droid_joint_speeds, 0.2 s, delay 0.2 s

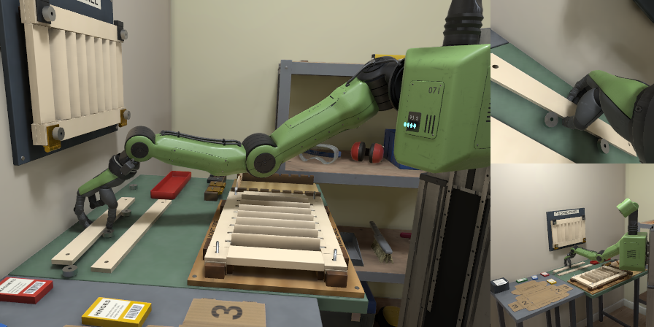R joints 50 18 50 -66 18, 713 -383 9, 1 -1 -100, 87 -49 1, 34, tips 14 18 124, 24 66 126, 7 67 125, -10 41 58. Torso joints 644. Base. Camera 774 510 364, -44 -87 -23, -90 44 4

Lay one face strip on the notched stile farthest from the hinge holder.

[-0.13, 0.02, 0.91, -0.89, 0.09, 0.80, 0.000, 0.000, 0.000, 0.000, 0.000, 0.000, 0.000, 0.000, 0.000, 0.000, 0.009, -0.003, 0.000, 0.000, 0.000, 0.00]
